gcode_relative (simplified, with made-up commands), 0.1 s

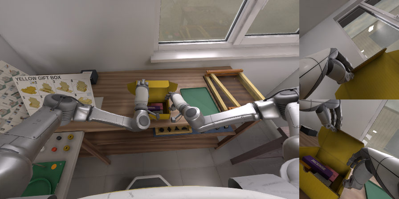R 572 -161 101, 44 20 -88, 88 12 46, 48, tips 14 20 134, 25 83 136, 6 83 136, -11 84 131. L 629 -18 212, 92 -7 -39, -39 3 -92, 4, tips 17 -40 134, 25 -60 136, 8 -60 135, -12 -59 132. Base. Camera 128 -7 703, 63 -5 -78, -8 -100 0

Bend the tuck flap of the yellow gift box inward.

T1 G91 G1 X0.0 Y0.0 Z0.0 A0.0 B0.0 C0.0 S68.0
T2 G91 G1 X-2.0 Y0.6 Z3.2 A0.0 B2.3 C0.0 S10.5
T2 M100 (thumb) -0.6 3.0 0.0
T2 M100 (index) 0.0 -4.5 0.2
T2 M100 (middle) 0.0 -3.1 -0.1
T2 M100 (ring) 0.0 -4.5 0.3
